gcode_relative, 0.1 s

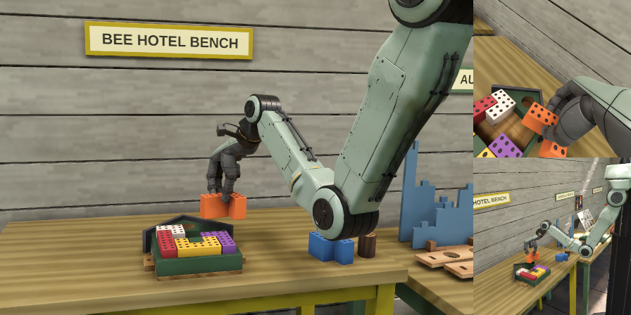R 454 -467 148, 10 7 -99, 56 -83 0, 27, tips 20 32 149, 30 78 150, 9 77 150, -13 51 68. Base. Camera 283 715 460, 11 -98 -18, -99 -11 2

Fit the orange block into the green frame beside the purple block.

G91 G1 X10.8 Y4.9 Z-1.6 A-0.2 B0.0 C-3.3 S11.9
